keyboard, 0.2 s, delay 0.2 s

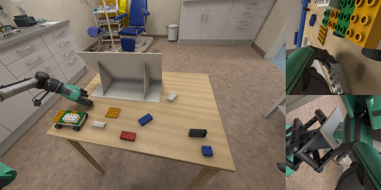R 212 250 26, -43 88 21, -44 0 -90, 76, tips 15 1 124, 24 92 125, 6 92 125, -10 40 66, -21 39 60. L -358 470 482, 26 86 45, -87 1 49, 59, tips 15 -7 125, 24 -81 125, 6 -81 125, -10 -40 65, -21 -39 59. Base. Head 20 32. Camera 490, -5 68 73, 100 7 0

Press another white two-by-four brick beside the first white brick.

L> r15 s1 x16 thumb 0 -2 -1 index 0 3 -1 middle -1 3 -1 ring 0 0 -1
